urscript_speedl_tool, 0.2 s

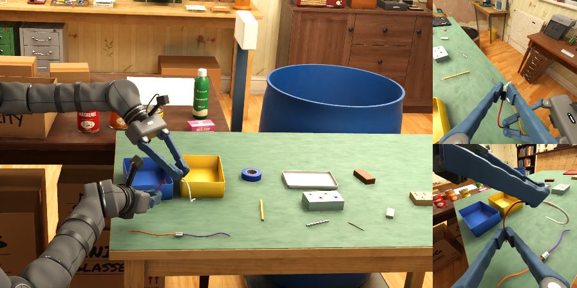R -110 772 1451, 39 38 84, 91 0 -42, 0. L -47 692 1437, 65 58 -49, -60 -1 -80, 9. Camera 846, 2 39 92, 100 -6 0

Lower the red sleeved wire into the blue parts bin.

speedl(in_tool([0.078, -0.008, -0.111, 0.00, -0.17, 0.01]), a=5) # right
rq_move(255) # right
speedl(in_tool([0.009, 0.007, -0.028, -0.11, -0.07, -0.13]), a=5) # left
rq_move(240) # left
